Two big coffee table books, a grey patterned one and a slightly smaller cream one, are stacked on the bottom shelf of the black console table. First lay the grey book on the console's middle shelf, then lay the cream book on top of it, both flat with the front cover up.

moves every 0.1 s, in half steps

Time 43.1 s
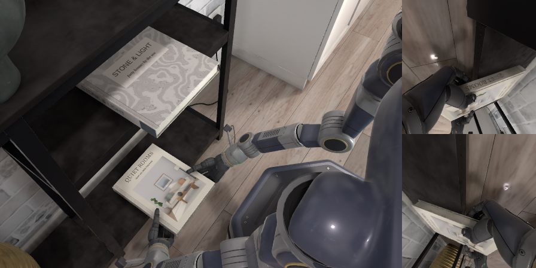C557 R491769378406497465495600504021t517530624i520566625m503565626r487564621l473563609e593690371 L466769341500497600506400497021t517469624i520433625m504434625r488435621l472436609e524689288

R509470495510500518500 L506470495513500515500
R510456494510502518500 L509458492513500518500
R518442490510500518500t499534484i500477492l499500500 L515444487512500516500t500466484i500524492
R521428487509500516500 L521428484512500513500
R525416486505500512500 L525416483509500510500t497467484i501526491
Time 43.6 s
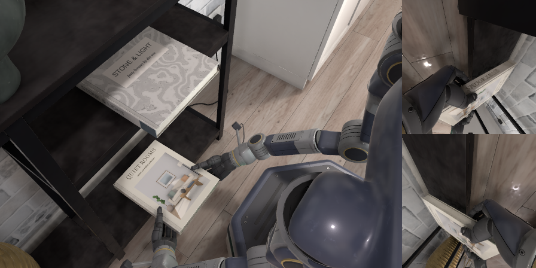C557 R495757376407489465484598513020t520531624i519568625m503565625r487561621l473561609e605691364 L469757338501489599518402489020t520468624i519432626m503435625r488438621l473437608e538691284

R528406486504500510500t497534485 L528408483509500508500
R531400486 L531402486
R532396485501500507500t496534484l500499500 L531398486
R533396486 L533396486505502503500t496466484
R536396487 L538398485
